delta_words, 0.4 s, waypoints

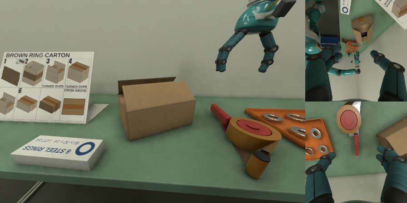R 272 19 330, -1 100 1, -99 -1 12, 101, tips 0 -60 146, 12 58 147, -12 58 147. L -287 -167 208, 64 74 19, -14 -13 98, 70, tips 0 44 145, 12 -43 146, -12 -43 147. Base. Head -8 22. Camera 232, 0 38 93, 100 0 0

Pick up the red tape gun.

R down 43 away 1 tipaway 0 close 20t500510500i500489500m500489500 L up 1 open 1t500500500i500500500m500500500 B500500500
